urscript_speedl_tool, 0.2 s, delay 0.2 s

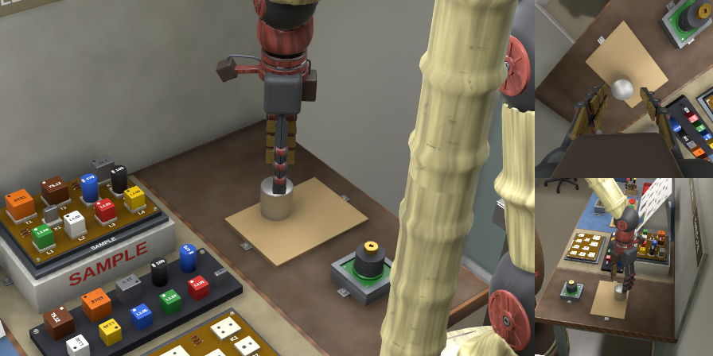R 45 807 1076, 1 100 -1, -3 -1 -100, 65. Camera 1744, 2 61 79, 100 -3 0

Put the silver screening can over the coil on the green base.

speedl(in_tool([0.000, 0.000, 0.000, 0.00, 0.00, 0.00]), a=5)
rq_move(130)
